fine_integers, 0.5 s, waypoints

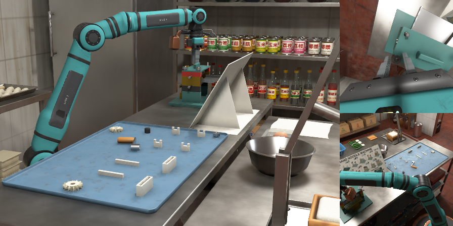R 525 639 190, 0 1 -100, 66 -76 0, 34. Base. Camera 1422 -1436 495, -43 87 -25, 89 45 0
52485,63871,18957,-29387,-10971,-69,3425,0,0,0

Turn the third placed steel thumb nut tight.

52467,63931,18969,-29879,-9565,-50,25,74,-72,1
